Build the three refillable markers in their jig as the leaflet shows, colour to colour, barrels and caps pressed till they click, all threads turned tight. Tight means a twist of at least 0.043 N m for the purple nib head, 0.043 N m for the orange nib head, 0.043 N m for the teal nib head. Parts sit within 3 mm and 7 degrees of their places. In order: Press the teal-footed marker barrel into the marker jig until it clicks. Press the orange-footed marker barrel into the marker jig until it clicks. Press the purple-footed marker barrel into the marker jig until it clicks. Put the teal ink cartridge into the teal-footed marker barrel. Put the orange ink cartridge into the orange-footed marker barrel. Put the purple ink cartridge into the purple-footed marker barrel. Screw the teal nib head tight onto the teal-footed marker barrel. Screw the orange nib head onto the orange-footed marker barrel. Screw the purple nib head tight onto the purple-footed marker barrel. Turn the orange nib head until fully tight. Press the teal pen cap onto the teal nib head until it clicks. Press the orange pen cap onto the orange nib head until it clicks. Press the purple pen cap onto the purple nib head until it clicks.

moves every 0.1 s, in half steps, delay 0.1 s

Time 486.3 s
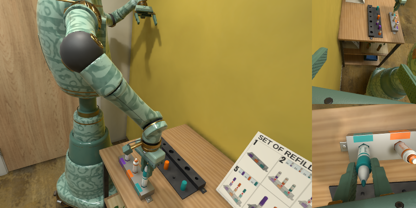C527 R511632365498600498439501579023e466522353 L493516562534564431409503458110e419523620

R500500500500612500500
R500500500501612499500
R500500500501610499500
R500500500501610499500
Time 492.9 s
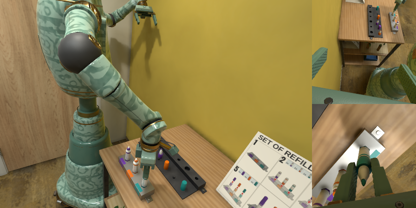C527 R511632364498600498479497402023e465523352 L493516562534564431409503458110e419523620

R500500500500614500500
R500500500500612500500
R500500500500612500500
R500500500500612500500
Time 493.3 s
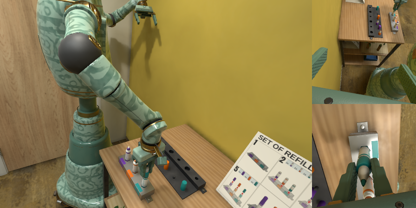C527 R511632364498600498414497449023e465523352 L493516562534564431409503458110e419523620

R500500500500612500500
R500500500501612499500
R499500501500612497500
R499500501500612500500
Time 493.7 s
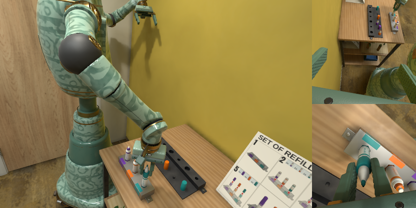C527 R511632364498600498402498518023e465523352 L493516562534564431409503458110e419523620

R500500500500612500500
R500500500500612500500
R500500500500612500500e507494501
R500500500500612500500
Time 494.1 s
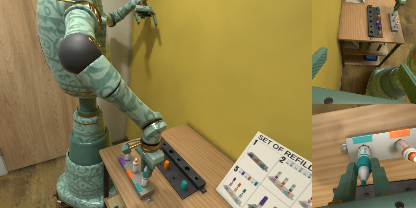C527 R511632364498600498454501589023e466523352 L493516562534564431409503458110e419523620

R500500500500614500500
R499500501500614500500
R499500501501612499500
R499500501501612499500
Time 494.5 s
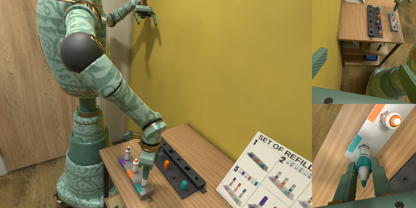C527 R511632364498600498524503597023e466523353 L493516562534564431409503458110e419523620

R499500501501612499500
R500500500500612500500
R500500500500612500500
R500500500501612499500
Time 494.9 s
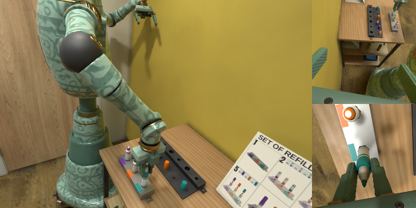C527 R510632364498600498592502539023e466523352 L493516562534564431409503458110e419523620

R500500500501604499500
R501500501500568500500
hold
hold
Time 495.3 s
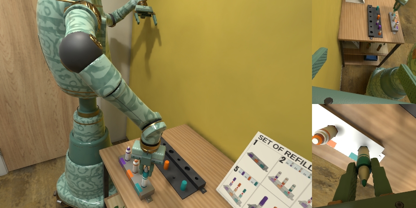C527 R510632364498600498598501482023e466523352 L493516562534564431409503458110e419523620

hold
R500500500501500499507
hold
hold
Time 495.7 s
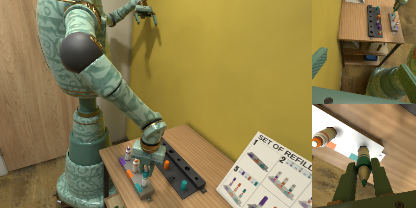C527 R511632365499600498598501480030e466523352 L493516562534564431409503458110e419523620

hold
R499498499500476500500
R500498500500432500500
R500500500500400500500
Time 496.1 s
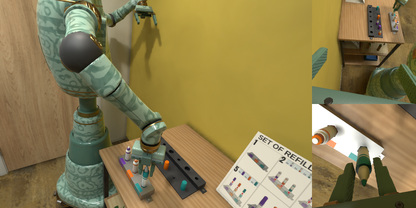C527 R511632364499600498600501502030e466523352 L493516562534564431409503458110e419523620

R499500501500388500500
R500500500500388500500
R500498500500388500500
R500500500500388500500
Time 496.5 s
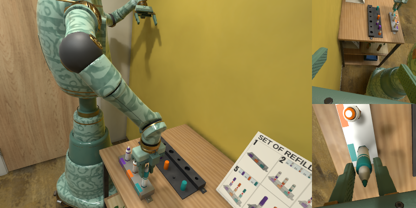C527 R511632364499600499568502574030e466523352 L493516562534564431409503458110e419523620

R497500500500388500500
R497500500500388500500
R500498500500388500500
R500498500500386500500
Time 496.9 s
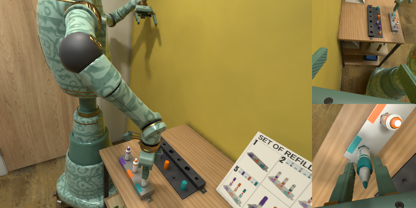C527 R510632364498600499492501600030e465523352 L493516562534564431409503458110e419523620

R500500500500388500500
R499500499500388500500
R499500499500388500500
R500500500500388500500
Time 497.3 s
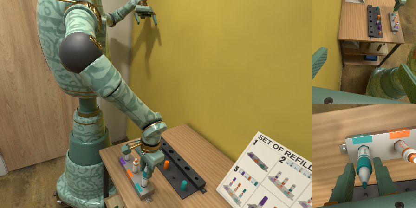C527 R510632364498600499422499563030e465523352 L493516562534564431409503458110e419523620

R500500500500388500500
R500498500499388499500
R499498501499388499500
R499500501500388500500
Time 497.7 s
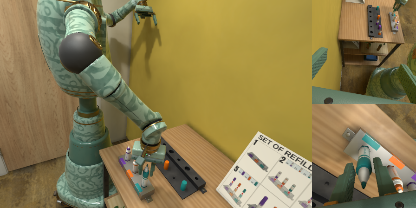C527 R510632365498600498401498486030e465523352 L493516562534564431409503458110e419523620

R499500499500388500500
R500500497500388500500
R500498500500388500500
R500500500500388500500
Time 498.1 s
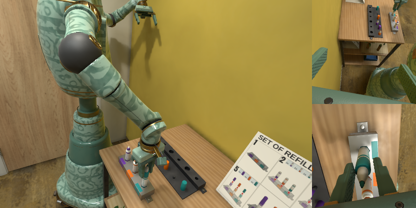C527 R510632364498600498434497425030e465523352 L493516562534564431409503458110e419523620

R500500500500388500500
R500500500500388500500
R500498500500388500500
R499498499500412500500
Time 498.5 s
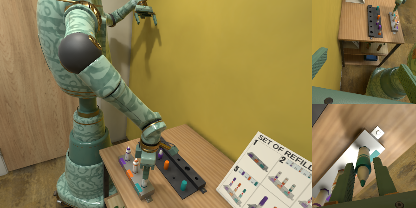C527 R510632364499600498510498401030e465523352 L493516562534564431409503458110e419523620

R499500499500456500500
R499500501500488500500
hold
R500498500500500500497
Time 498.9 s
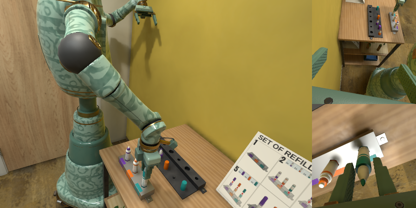C527 R510632364499600498539498408030e465523352 L493516562534564431409503458110e419523620

R500498500500500500496
R500500500500502500497
hold
R500500500500500500497
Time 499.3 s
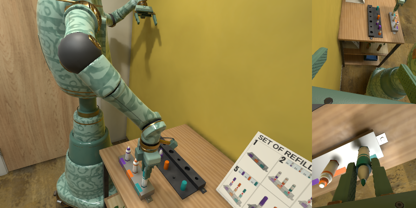C527 R510632364499600498539498408023e465523352 L493516562534564431409503458110e419523620

hold
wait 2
R500498500500524500500
R500498500500568500500
R499500499500602500500
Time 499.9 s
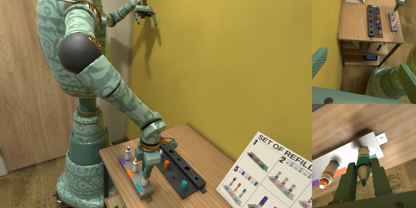C527 R510632364499600498527498404023e465523352 L493516562534564431409503458110e419523620

R499500499500612500500
R500500500500612500500
R500500500500614500500
R500500500500614500500
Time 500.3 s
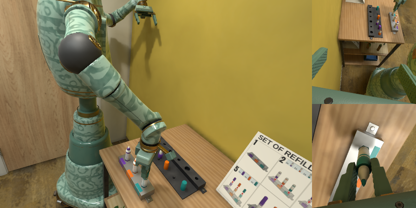C527 R510632364498600498459497409023e465523352 L493516562534564431409503458110e419523620

R500500500500614500500
R500500500500614500500
R500500500500614500500
R497500500500614500500
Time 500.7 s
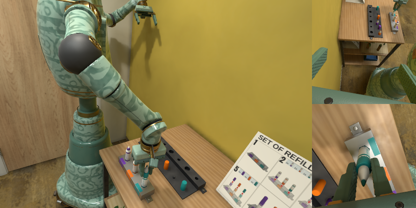C527 R510632364498600498405497469023e465524352 L493516562534564431409503458110e419523620

R497500500500614500500
R499500501500614500500
R500500500500612500500
R500500500500612500500
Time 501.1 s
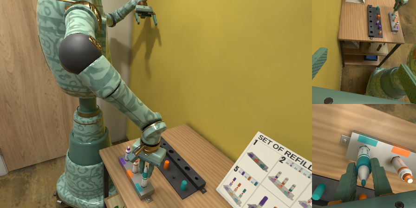C527 R510632364498600498413499550023e465524352 L493516562534564431409503458110e419523620

R500500500500614500500e507494501
R499500501500614500500
R500500500500614500500
R497500500500614500500
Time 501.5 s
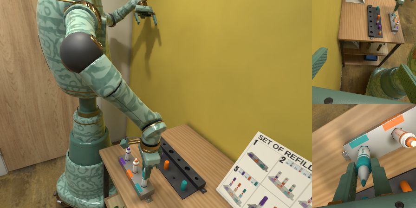C527 R510632364498600498477501597023e466523353 L493516562534564431409503458110e419523620

R499500501500614500500
R499500501500612500500
R500500500500612500500
R500500500500614500500
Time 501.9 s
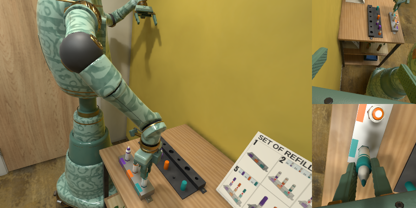C527 R510632364498600498564503577023e466523352 L493516562534564431409503458110e419523620

R500500500500614500500
R500500500501590499500
R500500500501546499500
hold
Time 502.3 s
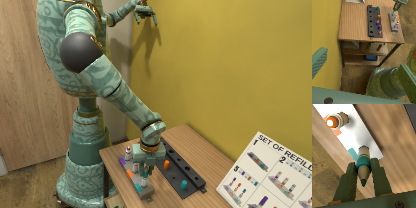C527 R510633364498600498598502521023e466523352 L493516562534564431409503458110e419523620

hold
R500498500500498500507
hold
R500500500500492500500
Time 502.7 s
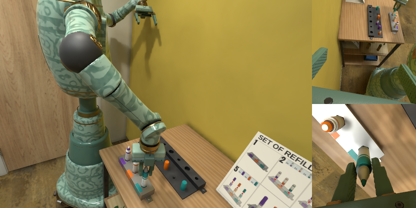C527 R510632364499600499599502516030e466523352 L493516562534564431409503458110e419523620

R500500500500454500500
R500500500500414500500
R500500500500392500500
R499500501500388500500
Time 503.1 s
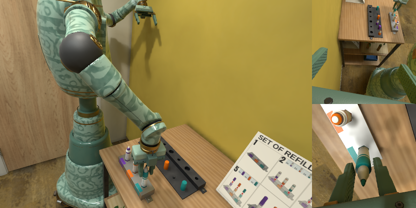C527 R510632364498600499589502546030e466523352 L493516562534564431409503458110e419523620

R499498501500388500500
R500498500500386500500
R499500499500386500500
R499500499500386500500
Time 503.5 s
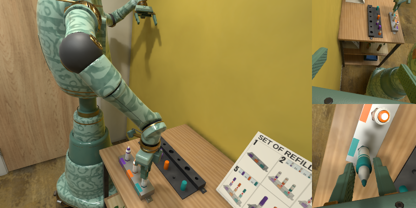C527 R510632364498600498517502599030e466523352 L493516562534564431409503458110e419523620

R500500500500388500500
R500498500500388500500
R500500500500386500500
R499500499500386500500
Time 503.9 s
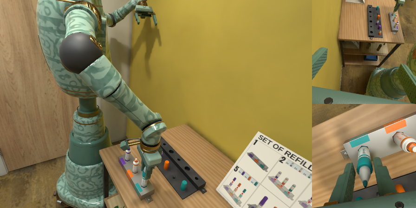C527 R510632364498600498448500585030e466523352 L493516562534564431409503458110e419523620

R497500500500388500500
R499498501500388500500
R500498500500386500500
R500500500500386500500
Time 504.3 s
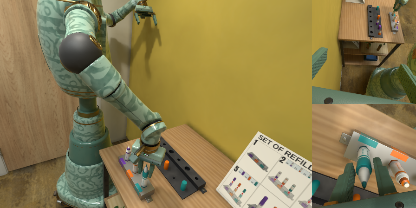C527 R510632364498600498401498510030e465523352 L493516562534564431409503458110e419523620

R499500499500388500500
R499500499500386500500
R500498500500386500500
R500500500500386500500
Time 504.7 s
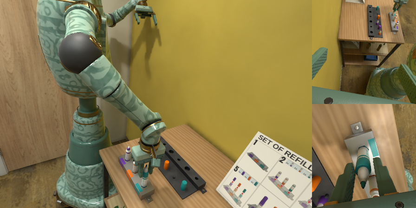C527 R510632364498600498426497433030e465523352 L493516562534564431409503458110e419523620

R500500500500388500500
R500500500500388500500
R500498500500386500500
R500498500500394500500
